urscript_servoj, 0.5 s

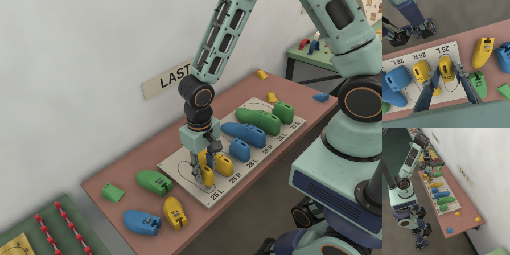R joints -6 33 40 126 -39 33 -105, 318 248 80, -1 0 -100, 0 100 0, 39. Torso joints 376. Base. Camera -107 616 724, 60 -48 -64, -68 -73 -10
servoj([-0.0994, 0.5845, 0.7018, 2.2057, -0.6875, 0.5830, -1.8258])
rq_move(183)
set_torso([0.376])
set_base([0.000, 0.000, 0.0000])

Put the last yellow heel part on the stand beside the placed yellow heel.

servoj([-0.1480, 0.6172, 0.6515, 2.2015, -0.7323, 0.5548, -1.7741])
rq_move(210)
